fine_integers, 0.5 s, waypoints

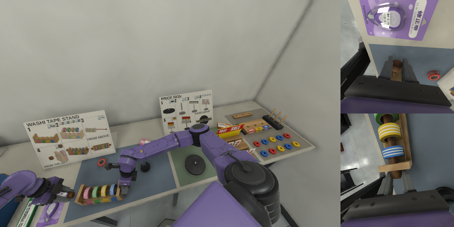R 404 16 859, -8 35 -93, 83 -49 -26, 26. L 544 252 858, -13 -22 -97, 86 -51 0, 27. Base. Head -38 42. Camera 117 -51 1539, 59 -45 -67, -61 -79 0
40363,1589,85917,-24389,-13368,-1382,2648,54358,25198,85822,25988,14845,-3470,2683,0,0,0,-6551,7350

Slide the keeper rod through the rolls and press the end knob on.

40360,1578,85928,-24380,-13367,-1399,1691,53276,23243,85946,25990,14843,-3467,1662,-1,-1,1,-6535,7355
